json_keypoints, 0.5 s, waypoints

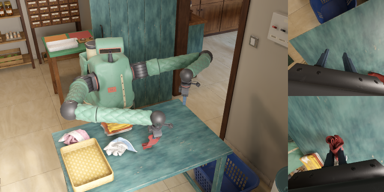R 771 -31 123, -37 10 -93, 89 -25 -38, 12. L 594 324 161, 0 0 -100, 76 -65 0, 44. Base. Camera 1937 -736 1282, -74 40 -54, 48 87 -1
{"right": {"points": [815.3, -43.6, 234.0, 757.2, -27.3, 129.0, 785.7, -35.2, 116.9]}, "left": {"points": [593.7, 324.0, 281.0, 618.6, 303.4, 161.1, 569.5, 345.0, 161.0]}, "base": [0.0, 0.0, 0.000]}

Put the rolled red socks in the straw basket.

{"right": {"points": [843.1, -34.6, 192.7, 801.9, -25.4, 79.4, 830.0, -31.8, 72.5]}, "left": {"points": [593.6, 324.0, 281.1, 618.4, 303.4, 161.2, 569.4, 345.0, 161.1]}}
